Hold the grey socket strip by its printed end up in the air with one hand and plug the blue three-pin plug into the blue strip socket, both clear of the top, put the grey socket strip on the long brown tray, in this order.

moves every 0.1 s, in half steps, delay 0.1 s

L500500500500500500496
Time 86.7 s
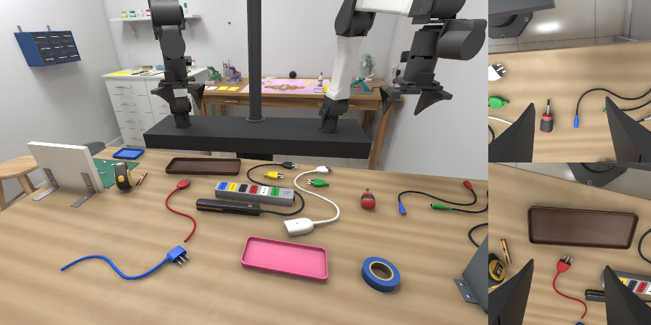C530 R454555435501600500599499483075 L606556410500600501599500483075

R502502493491502505500 L482504488495508497500
R506506484478506510495 L457510470485520492491
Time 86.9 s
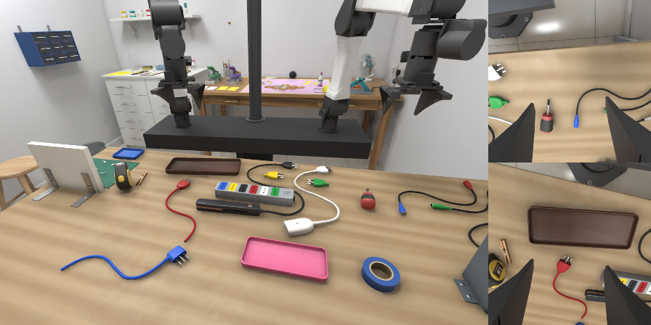C530 R454555435501600500599499483075 L606556410500600501599500483071

R509508473463512516500 L425516454478532487500
R515508463451516519500 L398520443472544487495
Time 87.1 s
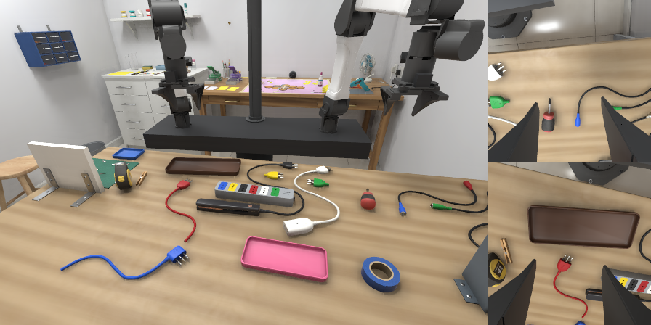C530 R455556435500600498599500483070 L604557408501600500598499479066

R517502454441520518500 L384516438467548486500
R516496444436524515495 L385516436466548488496
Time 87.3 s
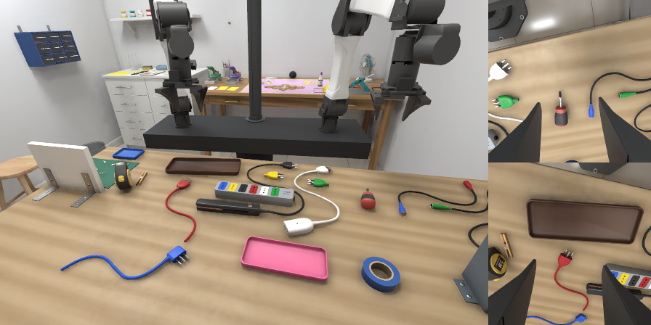C530 R456557434496599490598502482070 L595559405503600495594496467061

R515496440435526513500 L391520432468548488500
R515494442436526509500 L396528429470548487495
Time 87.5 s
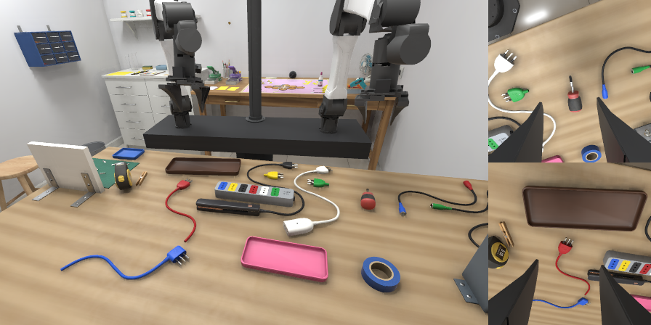C530 R458557431491596475597503477065 L584560400503599487587491452057

R516494446438526506497 L394532423470548487500
R518494452439524504495 L391534420470550487495
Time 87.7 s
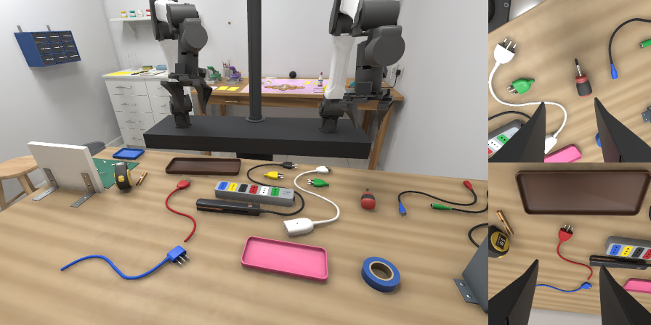C530 R459557429488593464596502473062 L576562396503598480581486443052

R520490453438524500500 L386530415470550487500
R520488453439526496497 L385524413468550488496
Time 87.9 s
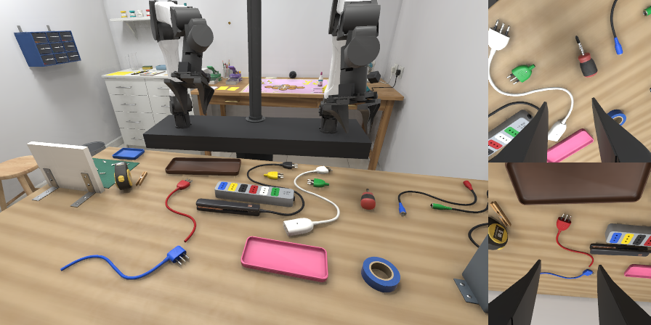C530 R460558428487589457596500471060 L570563393502597475575482437047

R522486453438526494500 L382518414466550490500
R524484452439526489500 L375512413464550491495
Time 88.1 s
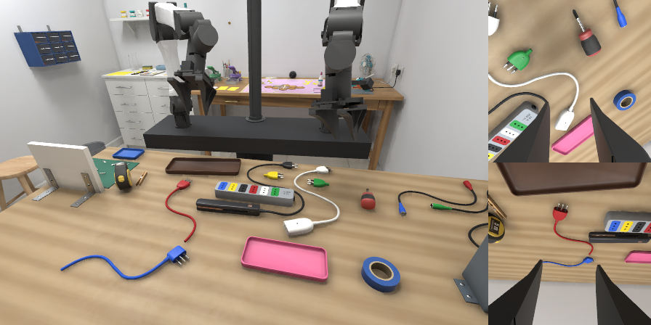C530 R462558426485584448595497468057 L561565388500595470567477429043

R526482451439526488500 L373508412462550491500
R527480453440526485495 L368506409462552491495
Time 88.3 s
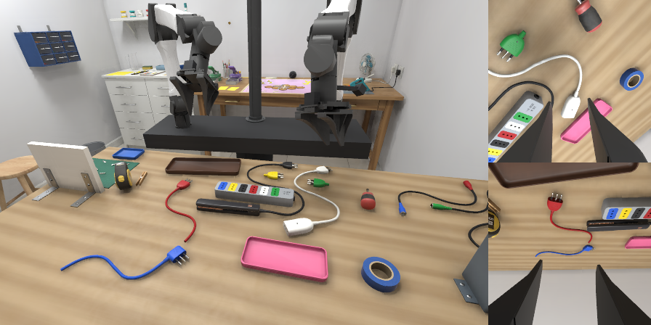C530 R464558424484576437593490464057 L551567384497593463556471422038

R525480454441526481500 L363506406461554492500
R523476456440526479500 L359504407459554494495
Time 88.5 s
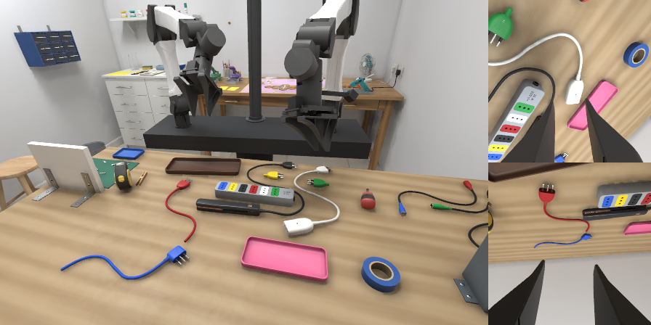C530 R466559422483571432592486463052 L544568380495591459548466419033

R522474459442526476500 L355504409459554494500
R523472461441526474496 L352504411459556494495
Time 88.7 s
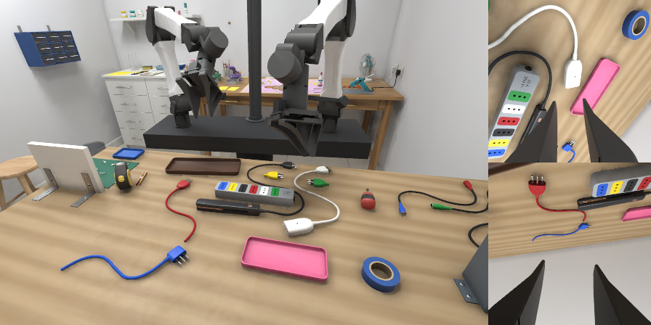C530 R467559421483564426589479461052 L535569376490588454538460416028

R523470463442526470500 L349504416460556496500
R522470465442526468497 L346504421460558498495
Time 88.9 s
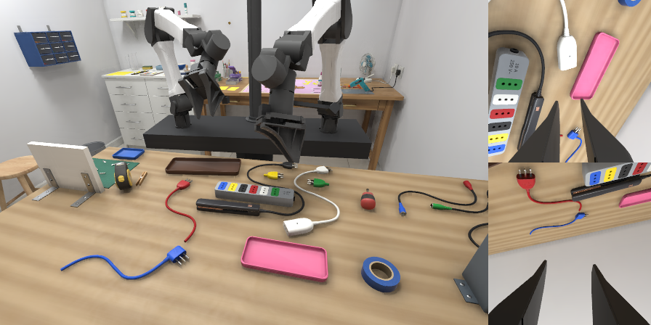C530 R469559419482557420587471460048 L525571371485585449527454415023

R522476467443526466500 L349506425461558500500
R526482466445526465500 L350508420461558500495
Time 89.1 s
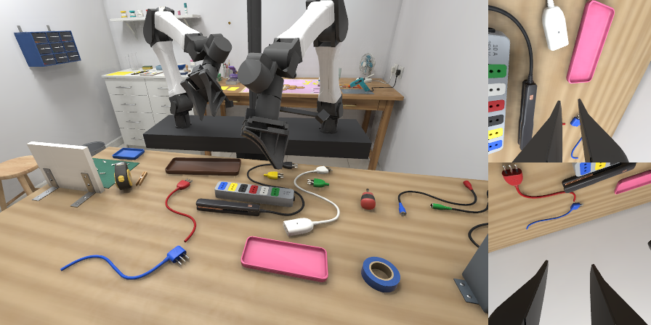C530 R471559418482550415584462460045 L516572367479581446516448416018

R526482466446526463500 L348512419459558501500
R526480466448526460496 L341514418459558503496
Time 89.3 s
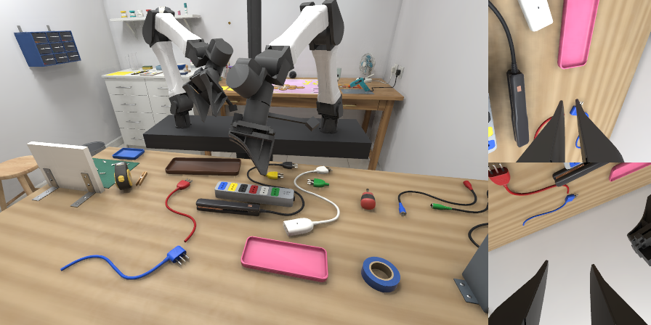C530 R472559416481543412579454461045 L507573363473577443506442419013

R525480468450524460500 L338514423459558503500
R521480471452524459497 L340514427457558503492
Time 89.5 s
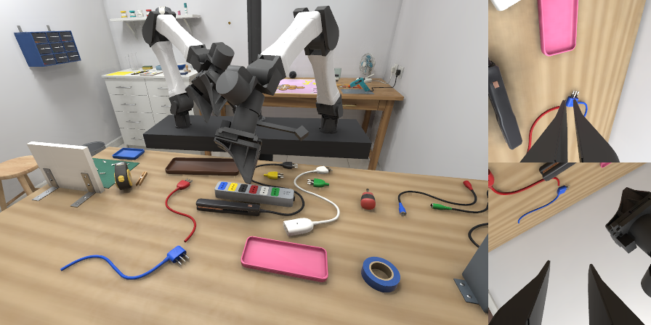C530 R474559415480535409574444462041 L498575358466573440497436423008

R520478474453522457500 L338514430455560504500
R520478476453522455500 L334520431454558506500
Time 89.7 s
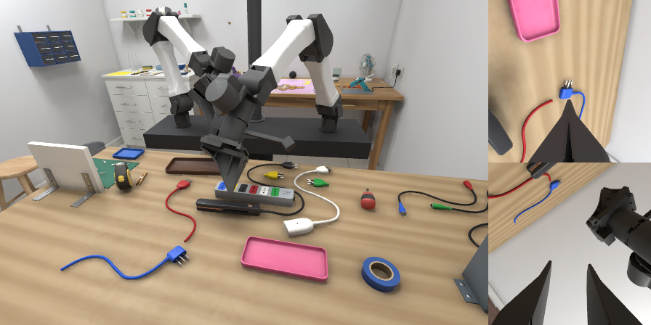C530 R476559413478527406567434465038 L486577352457567439487429431000

R519478478455522454500 L345536434458552507500
R518480481456520454496 L364556439467544507500
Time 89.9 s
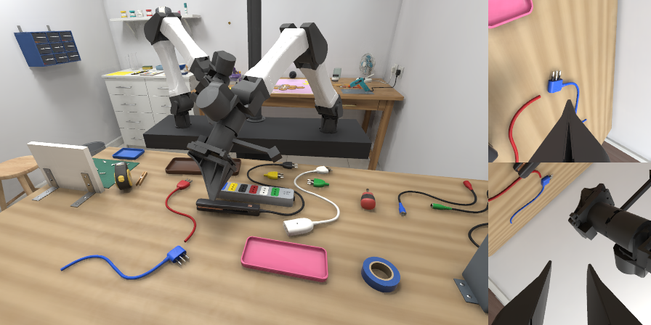C530 R477559412477523405562428468038 L479579349452562438481424438000

R516488483462518458500 L394580452476532504500
R515504488470516465500 L426600462485522500500
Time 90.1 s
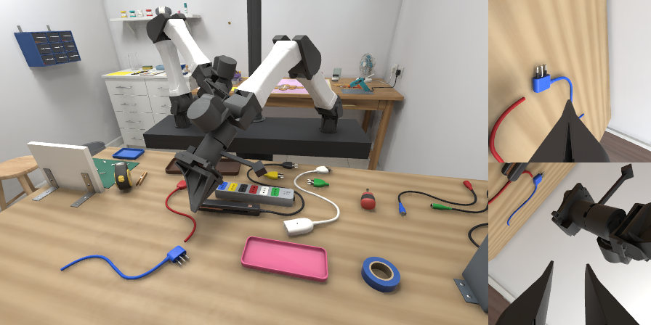C530 R479559411475517405555422472034 L470582344445557439477419445000

R512510491 L451594474
L467570484
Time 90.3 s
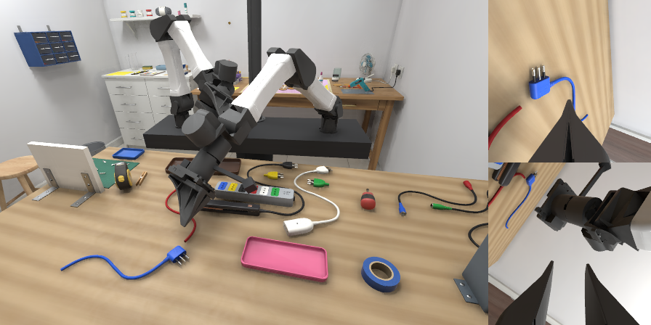C530 R481561410473513404548416475034 L465591341443555440475418449000

L477538492
R496494501
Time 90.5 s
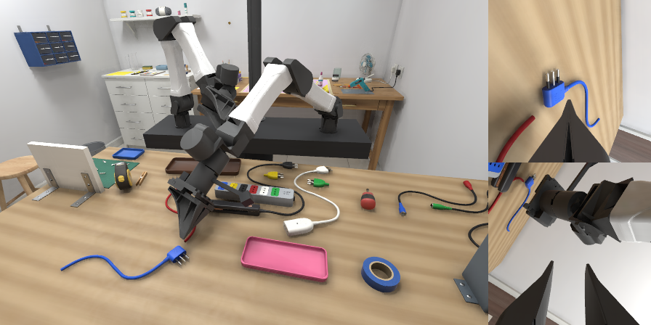C530 R481562409473512405546415476034 L465596341443557440473419448000

hold
hold
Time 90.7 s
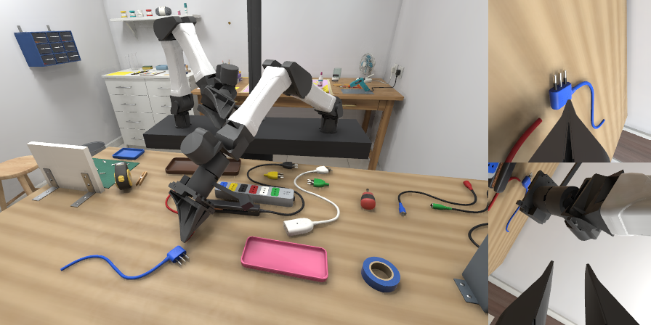C530 R481560409472511404544413478034 L465597340443557441472419448000

L482496495497504503500
L482516496500500500500
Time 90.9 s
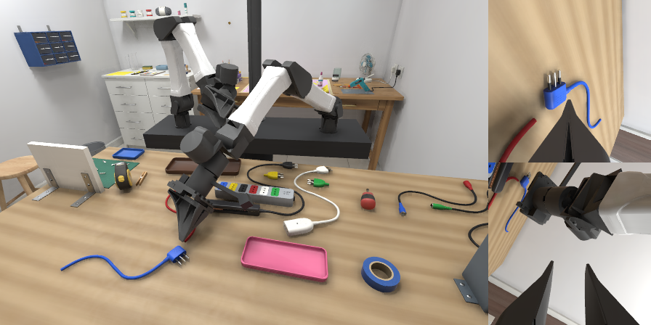C530 R481560409472510404543412478034 L464596340443556440473418449000

L479534493501496498500
L470546489500496500500
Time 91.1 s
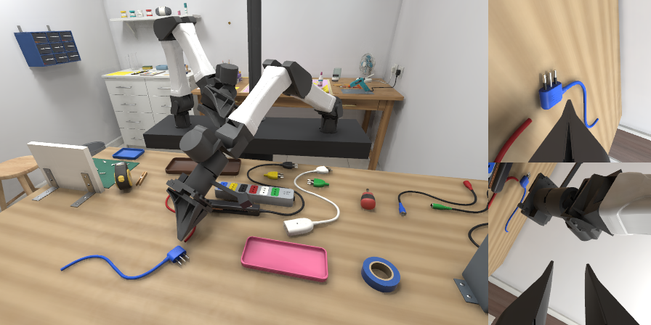C530 R481560409472510404543412478034 L463594339442554439474417450000

L469562492500496500500
L478578502
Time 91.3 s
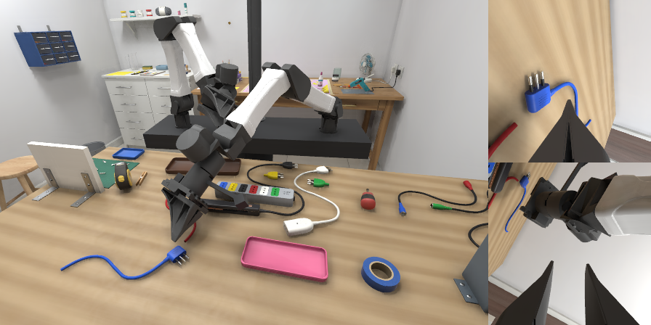C530 R481560409472510404543412478034 L461594337441552438476415452000

L488582508
L494568510
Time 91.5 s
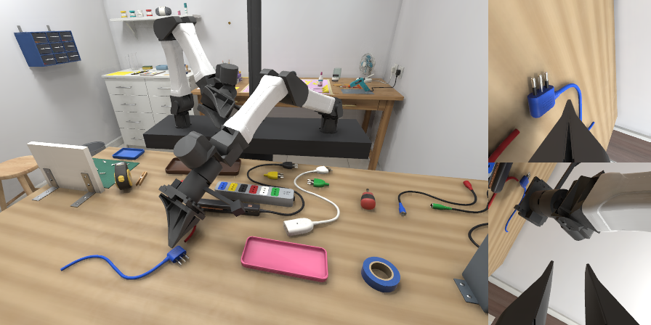C530 R481560409472510404543412478034 L459598337441552438476416452000

L502546508505496497500
L528528511512492492500
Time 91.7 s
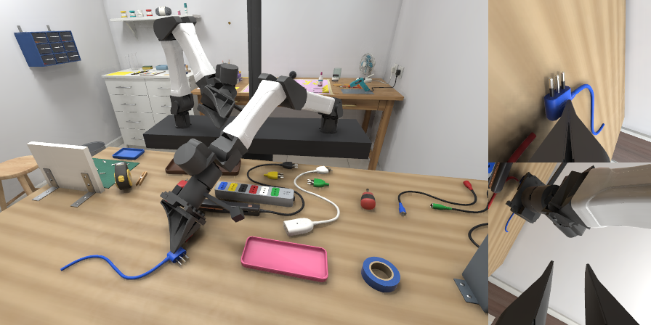C530 R481560409472510404543412478034 L459602337442553438475416451000

L558530522521488486500
L584536535530484481500
L603544553535480478500
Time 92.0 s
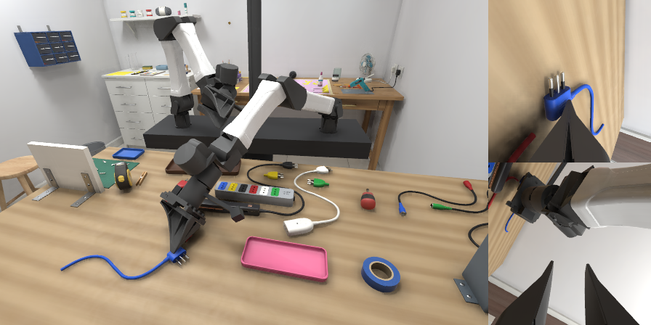C530 R481560409472510404543412478034 L460602337442553438476416451000

L614546561539480475500
L620546561539478475500
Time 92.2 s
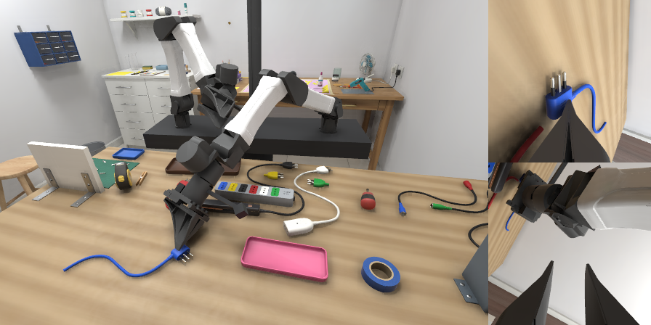C530 R481560409472510404543412478034 L465602340445558439475420446000

L622544560539478475500
L622542562539476475500
